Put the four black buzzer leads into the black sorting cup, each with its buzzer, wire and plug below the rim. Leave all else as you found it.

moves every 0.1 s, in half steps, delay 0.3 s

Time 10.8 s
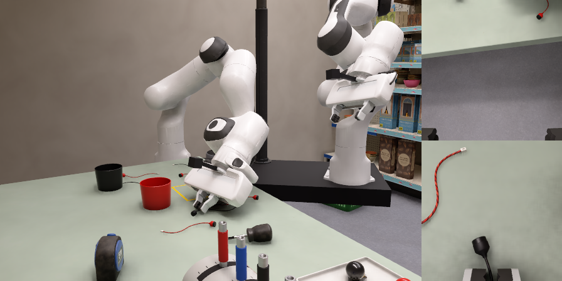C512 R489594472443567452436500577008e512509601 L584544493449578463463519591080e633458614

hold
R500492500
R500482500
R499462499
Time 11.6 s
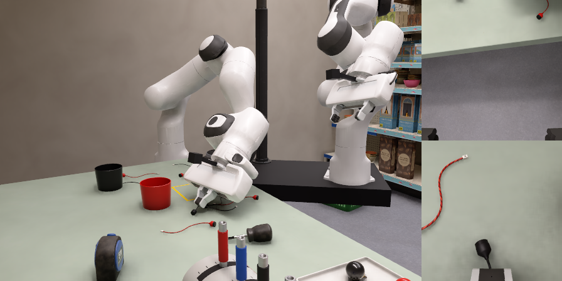C512 R489590472443567452436500576000e512507602 L584544493449578463463519591080e633458614

R500404500
R499402501
R493406504500500500500
R483420511501498499500
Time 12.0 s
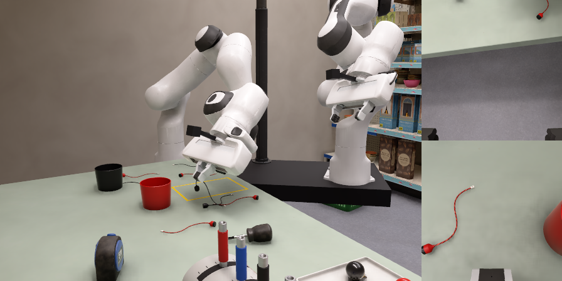C512 R489572472443567452435500576000e509497606 L584544493449578463463519591080e633458614

R470436520
R452456531501498499500
R441472542501496499500
R425488551501496499500
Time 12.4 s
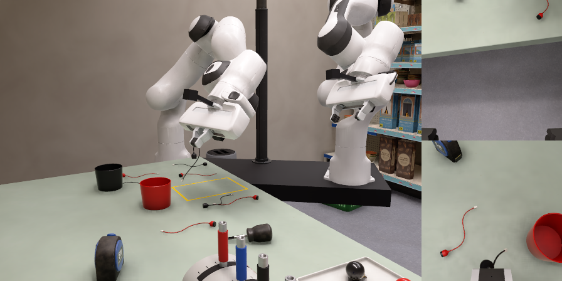C512 R486550474444568452434500576000e502485613 L584544493449578463463519591080e633458614

R419500557503494497500
R415504558504494499500
R413504560504494499500
R413504560503494497500
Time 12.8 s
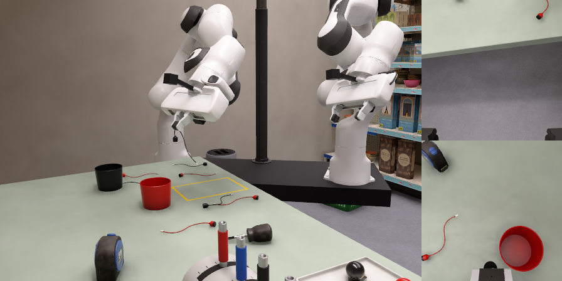C512 R474545482446568451432500574000e497477620 L584544493449578463463519591080e633458614

R413506560503494497500
R415506558503494497500
R415504558503496497500
R412502558504496499500
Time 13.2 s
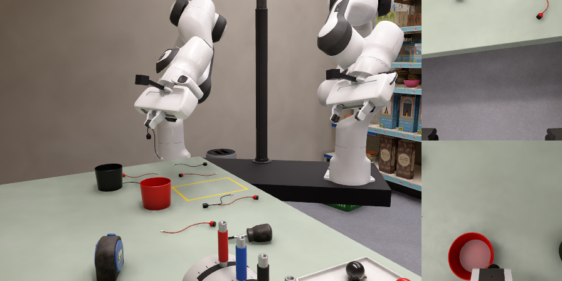C512 R455545496451571449428500569000e487468628 L584544493449578463463519591080e633458614

R416502557504494499500
R425502551501494499500
R435500542501496499500
R450498531
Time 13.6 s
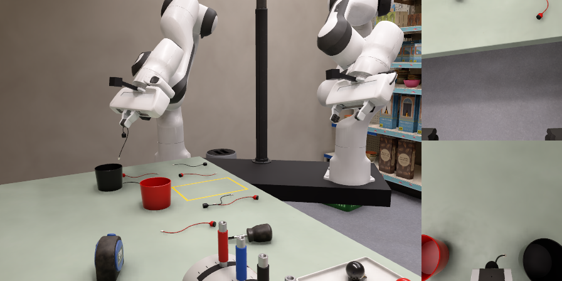C512 R436547509455573448424500566000e478463635 L584544493449578463463519591080e633458614

R462500524501500499500
R480498514
hold
hold
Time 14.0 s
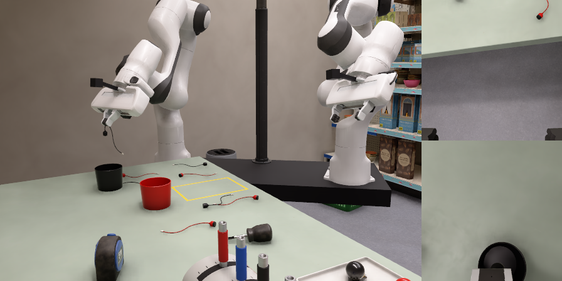C512 R422547519458574448422500562000e473461640 L584544493449578463463519591080e633458614

hold
hold
hold
hold
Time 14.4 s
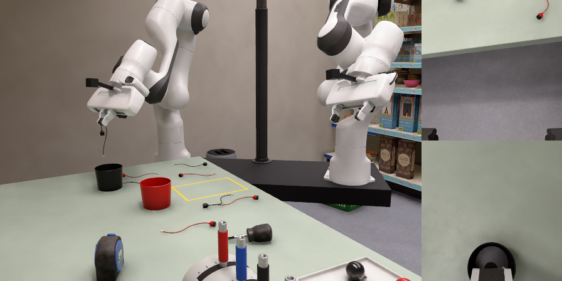C512 R420547521459575448422500562000e471460641 L584544493449578463463519591080e633458614

hold
hold
hold
hold
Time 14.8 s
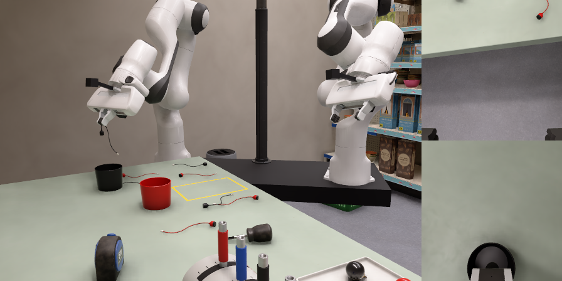C512 R419547521458574448422500562000e471460641 L584544493449578463463519591080e633458614

hold
hold
hold
hold
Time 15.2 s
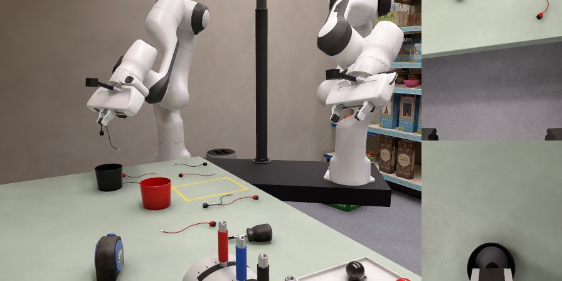C512 R419547521458574448422500562000e471460641 L584544493449578463463519591080e633458614

hold
hold
hold
hold
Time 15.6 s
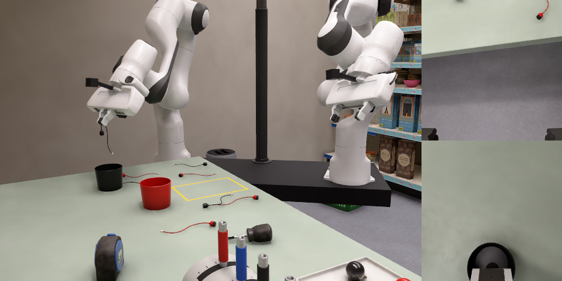C512 R419547521458574448422500562000e471460641 L584544493449578463463519591080e633458614

hold
hold
hold
hold
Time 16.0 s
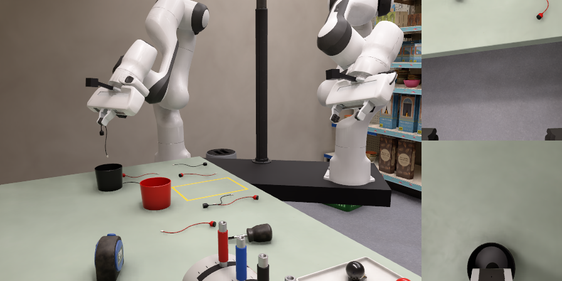C512 R419547521458574448422500562000e471460641 L584544493449578463463519591080e633458614

hold
hold
hold
hold
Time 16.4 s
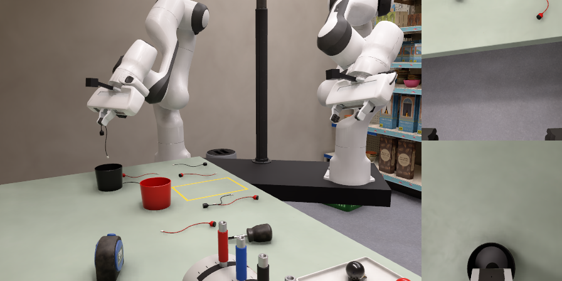C512 R419547521458574448422500562000e471460641 L584544493449578463463519591080e633458614

hold
hold
hold
hold
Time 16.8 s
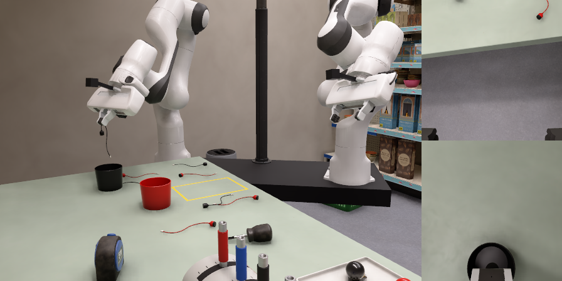C512 R419547521458574448422500562000e471460641 L584544493449578463463519591080e633458614

hold
hold
hold
hold
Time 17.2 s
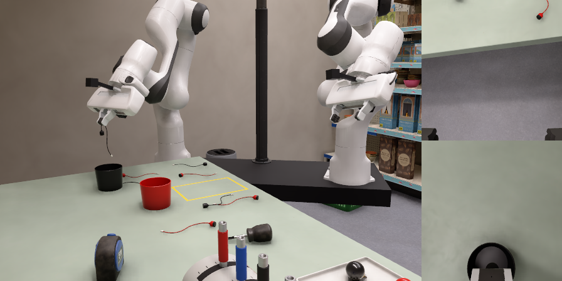C512 R419547521458574448422500562000e471460641 L584544493449578463463519591080e633458614

hold
hold
hold
hold
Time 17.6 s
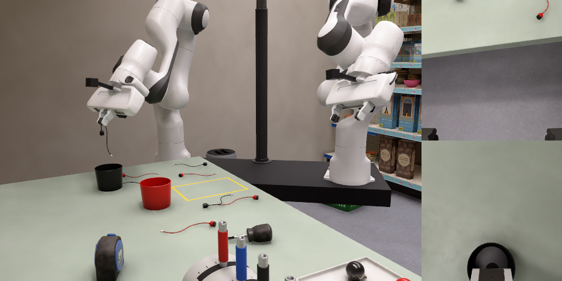C512 R419547521458574448422500562000e471460641 L584544493449578463463519591080e633458614

hold
hold
hold
hold
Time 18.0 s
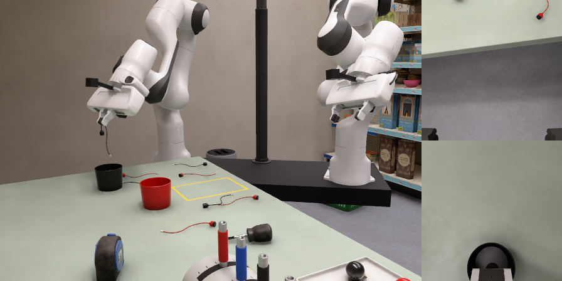C512 R419547521458574448422500562000e471460641 L584544493449578463463519591080e633458614

hold
hold
R499506499
R499516499
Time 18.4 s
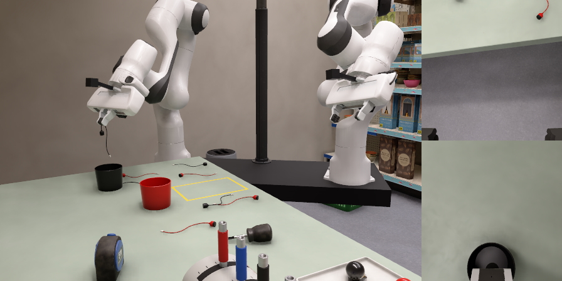C512 R419547521458574448422500562000e471460641 L584544493449578463463519591080e633458614

R499530499e511506471
R499546499
R501564499
R501576501
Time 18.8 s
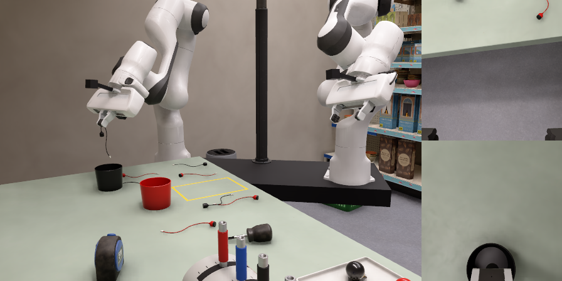C512 R419549521458575448422500563000e471461639 L584544493449578463463519591080e633458614

R504582504499498501500
R504584504
R501578504
R499564501501500499500
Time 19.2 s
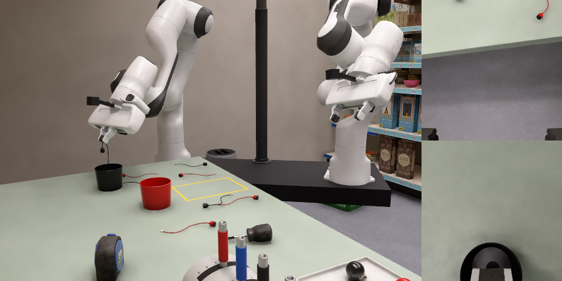C512 R419562520458574448422500563000e477465627 L584544493449578463463519591080e633458614

R497546500
R499530499
R500514500
R500504500
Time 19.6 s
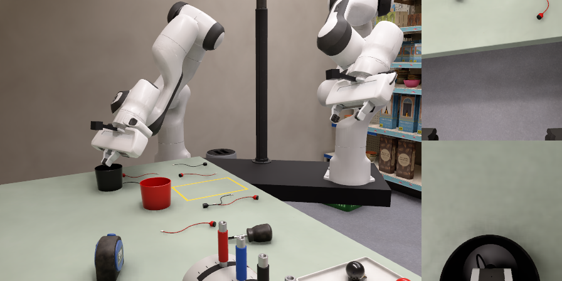C512 R420580521458574448422500562000e487477608 L584544493449578463463519591080e633458614

hold
hold
hold
hold
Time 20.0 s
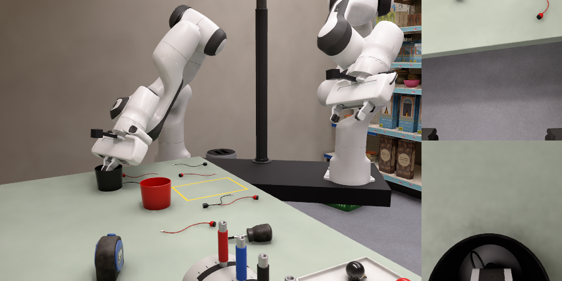C512 R419583521458574448422500562000e488479606 L584544493449578463463519591080e633458614

hold
R500500500500500500513
hold
hold
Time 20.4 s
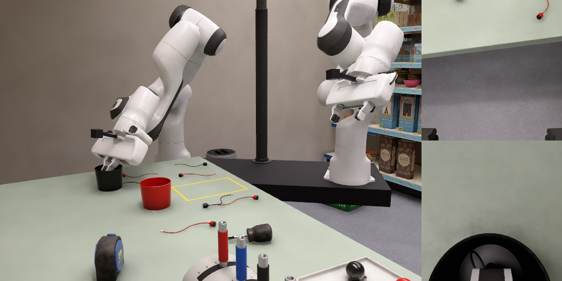C512 R420583521459574448422500562000e488479606 L584544493449578463463519591080e633458614

hold
hold
hold
hold
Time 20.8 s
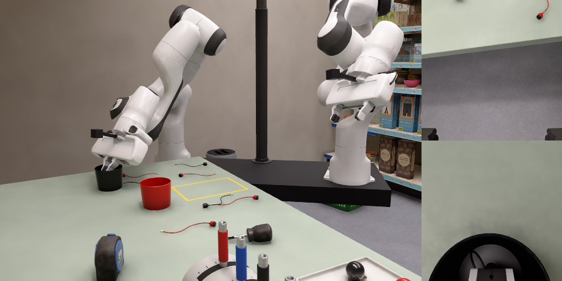C512 R420583521459574448422500562011e488479606 L584544493449578463463519591080e633458614

hold
hold
hold
hold
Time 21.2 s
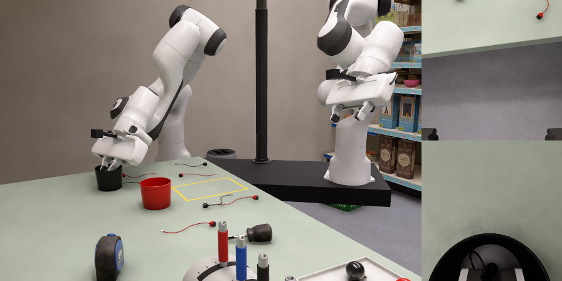C512 R420583521459574448422500562013e488479606 L584544493449578463463519591080e633458614

hold
R500492500
R501482501
R503468503
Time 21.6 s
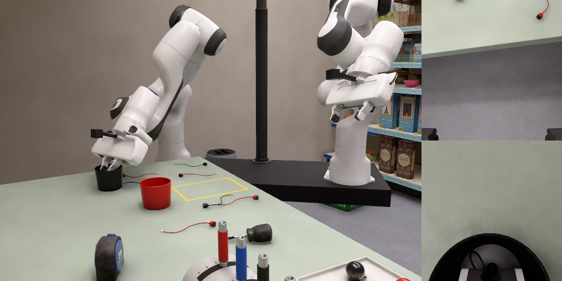C512 R419583521459574448422500562013e488479606 L584544493449578463463519591080e633458614

R508458506500500500509
R518456516500502500500
R530460526500506500500
R550472538499508501500
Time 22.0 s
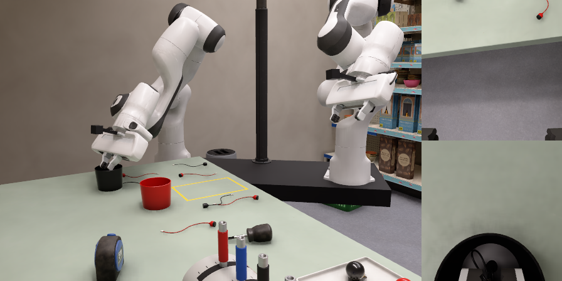C512 R420579521459574447422500562013e486476610 L584544493449578463463519591080e633458614

R565488549500508503500
R575498556500510503500
R579502560500512503500
R582504563498512504500
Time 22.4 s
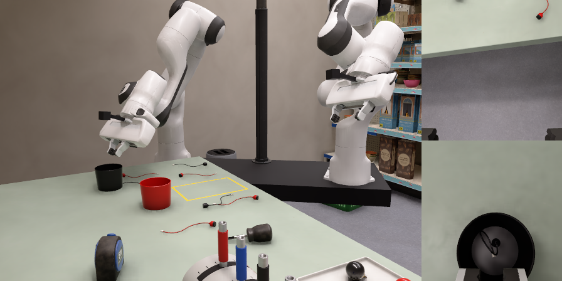C512 R427571527457574448424501564022e488470625 L584544493449578463463519591080e633458614

R582506563498512504500e530520614
R582506563500510503500e513520616
R583504565500510503500e495518614
R583504565498512504500
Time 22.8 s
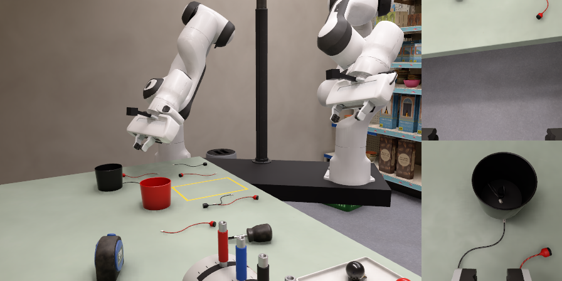C512 R444571540452573451429500570022e498471648 L584544493449578463463519591080e633458614

R583506562498512504500
R583506562500510503500
R583504562499510501500
R584504563497510503500
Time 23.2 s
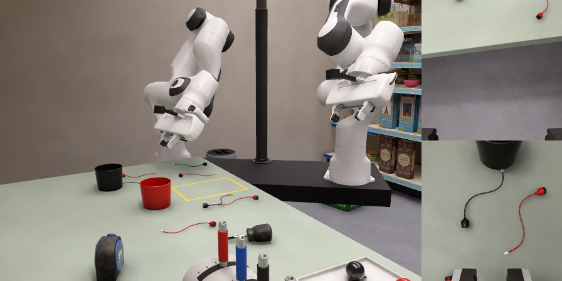C512 R462572554446571455435500576022e498476673 L584544493449578463463519591080e633458614

R583504562498510504500e469514549
R576504557498510504500e476512536
R569504553500508503500e482508522
R557504543500506503500
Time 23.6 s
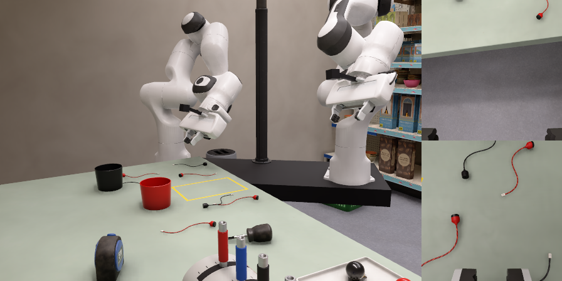C512 R480573568442569457441500581022e490479689 L584544493449578463463519591080e633458614

R541502532500506500500
R522502515500504500500
R507502504
hold
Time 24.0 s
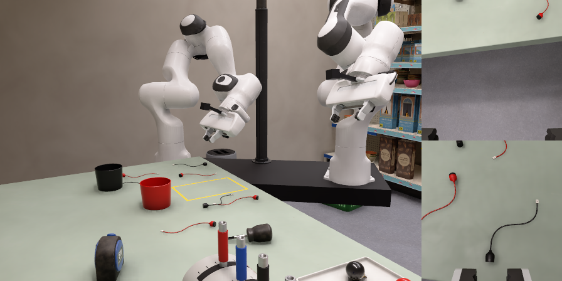C512 R495574580437567460446500584022e485481695 L584544493449578463463519591080e633458614

hold
R492508494
R482520487
R468536478
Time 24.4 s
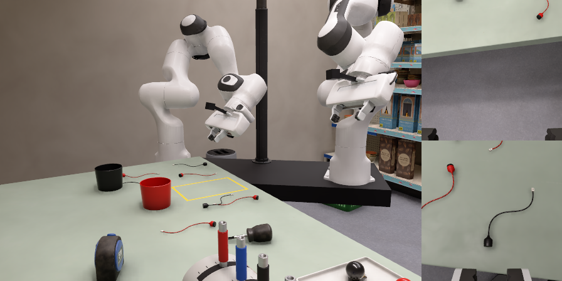C512 R498574582436567461448500585022e485481695 L584544493449578463463519591080e633458614

R457550472
R453558470e554502452
R457558472e557508449
R470546479e545508458
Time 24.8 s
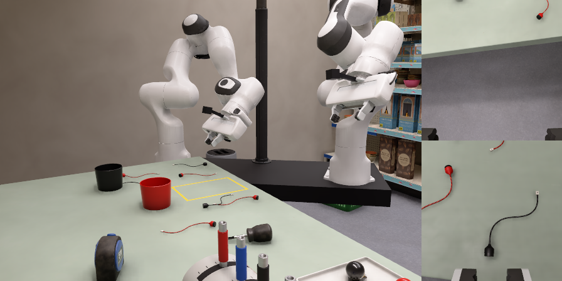C512 R494578579436567461448500585022e489480692 L584544493449578463463519591080e633458614

R482532487
R493520496
R497512500
hold
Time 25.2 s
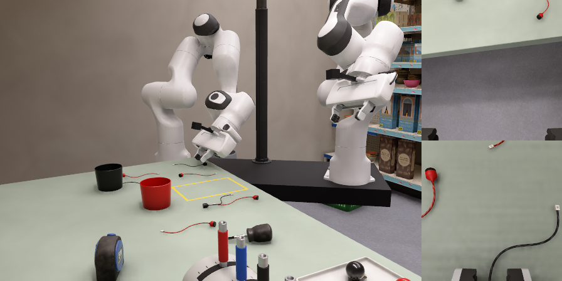C512 R485590573436566461448500585022e501482681 L584544493449578463463519591080e633458614

hold
hold
R500500500500500500478
hold
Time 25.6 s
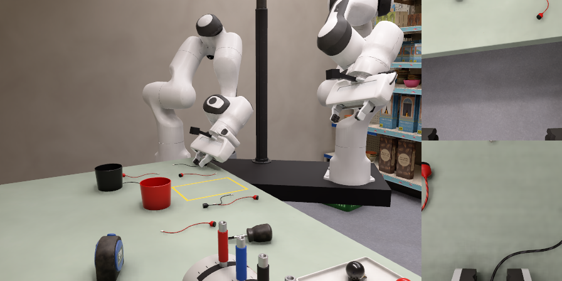C512 R484593572436567461448500585022e503482679 L584544493449578463463519591080e633458614

hold
hold
hold
hold
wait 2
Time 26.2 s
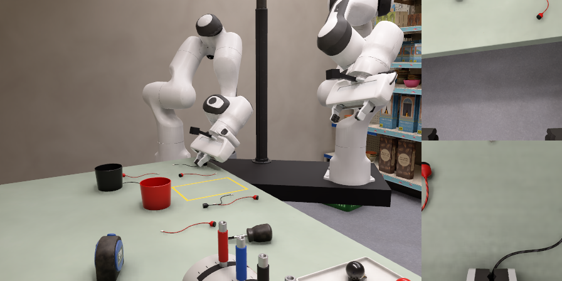C512 R484593572436567461448500585000e503482679 L584544493449578463463519591080e633458614

R500492500
R500480500
R500464500
R500450500
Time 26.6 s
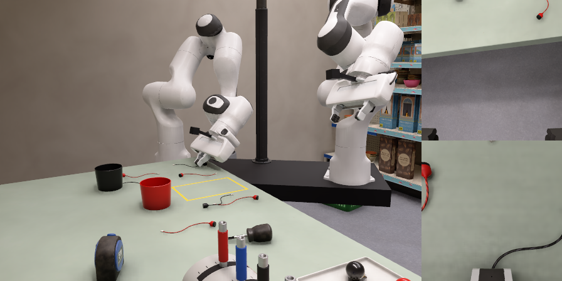C512 R484593572436567461448500585000e503482679 L584544493449578463463519591080e633458614

R500432500e455496548
R499418499e452504557
R493414493e457508551
R485420487500500500500e469510540
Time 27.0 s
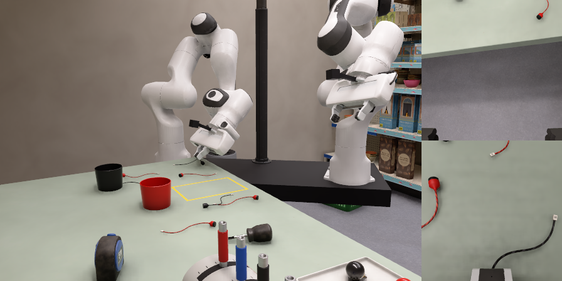C512 R484586572437567461448500585000e497480684 L584544493449578463463519591080e633458614

R471432475500498500500
R456444465
R441456452500498500500
R431466444501496499500
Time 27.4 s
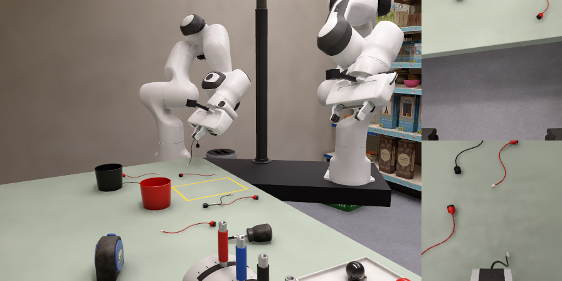C512 R482568571438568461447500585000e487481694 L584544493449578463463519591080e633458614

R421474440501496499500
R418478437500496500500e530480436
R419478434500494497500e526476426
R417478435500494497500
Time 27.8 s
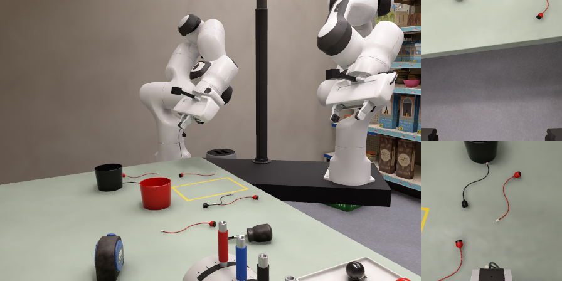C512 R470558561440570461445500583000e489479690 L584544493449578463463519591080e633458614

R416478437500496497500
R418478437500494497500
R419478434
R418482437499496499500
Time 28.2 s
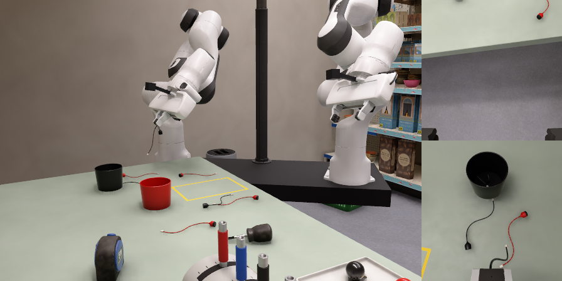C512 R450552545443572460441499581000e492471669 L584544493449578463463519591080e633458614

R428486444500494497500
R436490453
R452492460500496500500
R467496471
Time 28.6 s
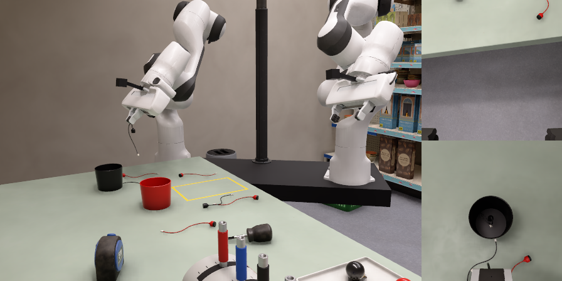C512 R434548533446573459439500579000e487465655 L584544493449578463463519591080e633458614

R481498485
hold
hold
hold
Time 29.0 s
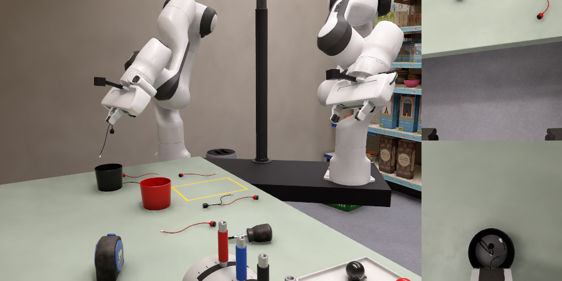C512 R423547524448575458437499577000e479462644 L584544493449578463463519591080e633458614

hold
hold
hold
hold
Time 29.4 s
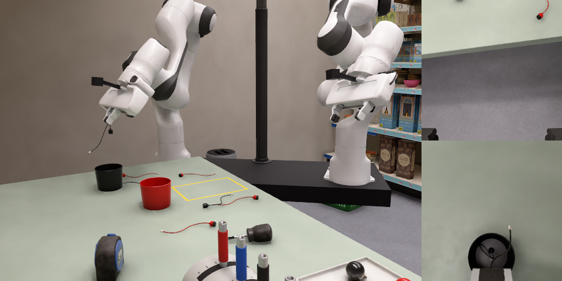C512 R423547524448574458437500577000e478462644 L584544493449578463463519591080e633458614

hold
hold
hold
hold
